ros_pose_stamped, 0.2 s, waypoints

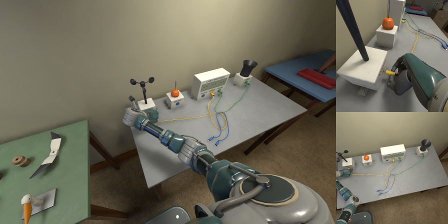R 641 -140 31, 50 -3 -86, -8 -100 -1, 1, tips 17 34 106, 18 57 108, 7 44 63, -10 43 56, -22 42 51. Base. Head -24 48. Camera 125 -34 647, 61 -27 -74, -41 -91 0
pose: {position: {x: 0.6413, y: -0.1400, z: 0.0308}, orientation: {x: 0.965, y: -0.040, z: 0.260, w: 0.004}}
gripper: {position: 0.0010}
thumb: {thumb_x: 0.0172, thumb_y: 0.0345, thumb_z: 0.1061}
index: {index_x: 0.0185, index_y: 0.0566, index_z: 0.1078}
middle: {middle_x: 0.0068, middle_y: 0.0445, middle_z: 0.0634}
ring: {ring_x: -0.0097, ring_y: 0.0432, ring_z: 0.0563}
little: {little_x: -0.0218, little_y: 0.0420, little_z: 0.0514}
base: {forward: 0.0000, left: 0.0000, turn_left: 0.000}
head: {pan: -0.418, tilt: 0.835}

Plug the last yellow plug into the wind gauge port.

pose: {position: {x: 0.6431, y: -0.1400, z: 0.0311}, orientation: {x: 0.965, y: -0.040, z: 0.260, w: 0.005}}
gripper: {position: 0.0000}
thumb: {thumb_x: 0.0212, thumb_y: 0.0577, thumb_z: 0.0916}
index: {index_x: 0.0235, index_y: 0.0346, index_z: 0.0919}
middle: {middle_x: 0.0068, middle_y: 0.0444, middle_z: 0.0644}
ring: {ring_x: -0.0107, ring_y: 0.0422, ring_z: 0.0573}
little: {little_x: -0.0217, little_y: 0.0417, little_z: 0.0512}
base: {forward: 0.0001, left: 0.0000, turn_left: 0.000}
